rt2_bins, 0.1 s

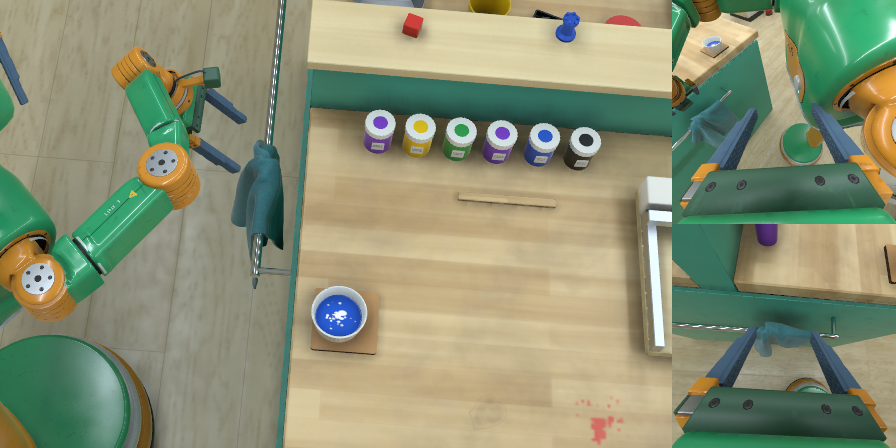R 466 -79 906, 43 -45 -79, -72 -70 1, 80. L 178 114 1063, -17 -78 -60, -98 17 5, 80. Camera -71 -795 2467, 32 29 -90, 75 -66 6

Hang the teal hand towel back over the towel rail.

1 128 128 128 128 128 128 0 128 128 128 128 128 128 0
